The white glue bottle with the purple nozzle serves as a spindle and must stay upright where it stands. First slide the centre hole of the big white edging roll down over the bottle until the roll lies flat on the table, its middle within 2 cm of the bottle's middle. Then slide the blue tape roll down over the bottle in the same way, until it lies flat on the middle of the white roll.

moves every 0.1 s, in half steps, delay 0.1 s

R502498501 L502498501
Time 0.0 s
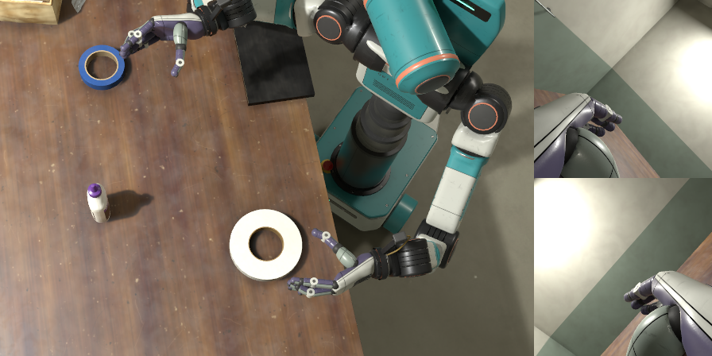C570 R472895448460502408408500540093t515490622i521603619m504605623r487605619l472601598e501962527 L553916353410504543544508590093t515510622i521397619m504395623r487394619l472398598e639988382

Rm500499500
Ri498500500m500485501r500493502l500498501
Ri496500500m500461494r500464501l501481507
Ri495500500m501442477r501442485l504457503
Rm502448465r503438464l509439482
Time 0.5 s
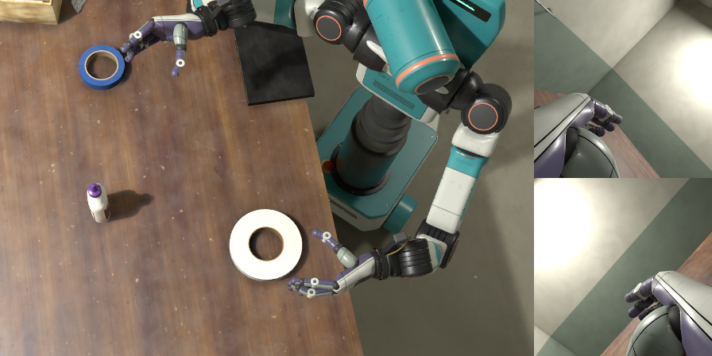C570 R473895448461502408408500539081t515490622i518603619m504568618r487572621l473583605e501962527 L553916353410504543544508590093t515510622i521397619m504395623r487394619l472398598e639988382

Rm502469470r504460461l509450468
Ri499500500m501488483r503482471l507473470 L498500499
R498500499m501496493r501495487l503492483
R500500500
R501500498r500499498
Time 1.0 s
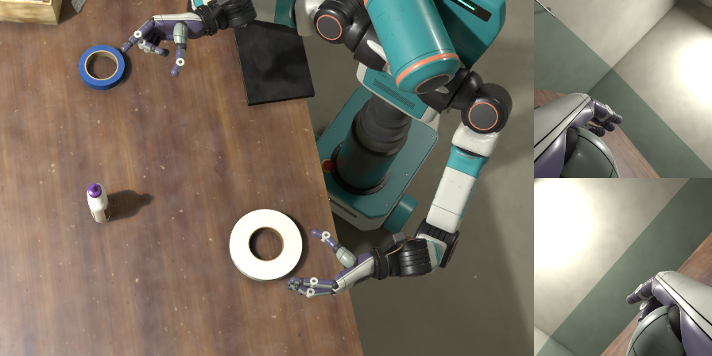C570 R472895449460502408408500540065t515490622i516603619m506536587r491532580l481533572e501962527 L553916353410504543544508590093t515510622i521397619m504395623r487394619l472398598e639988382

R503504492503498499500r500500498l501500498
R505514482507494500500e500504493
R508524469512492500500l501500499e499508487
R512532455514488500500e497508482
R519542444520484498500e495508478
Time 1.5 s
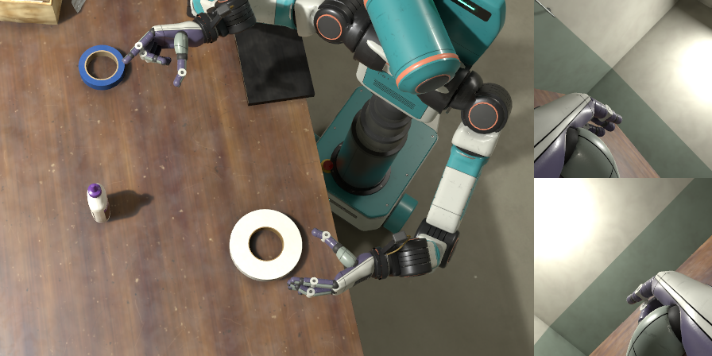C570 R474901441466510406406498534065t515490622i516603619m506536587r491531578l481532571e500963524 L553916353410504543544508590093t515510622i521397619m504395623r487394619l472398598e639988382

R527550432524480499500e494508472
R534558424528476501500e495508471
R542564418529472502500e496508469
R554572416531468503500e496508465
R565576413535466505500e494508461
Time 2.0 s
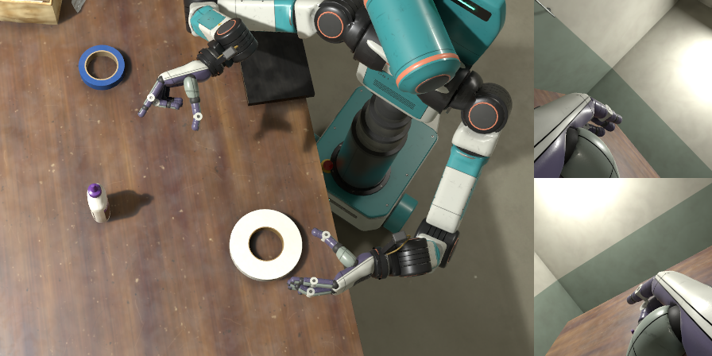C570 R485919420488535407401491509065t515490622i516603619m506536587r491531578l482532571e499965516 L553916353410504543544508590093t515510622i521397619m504395623r487394619l472398598e639988382

R573580414535462508500
R582580419535460508500
R588582428534460510500e495500456
R593584436535458513500e494496461
R594584446534458514500e497496460
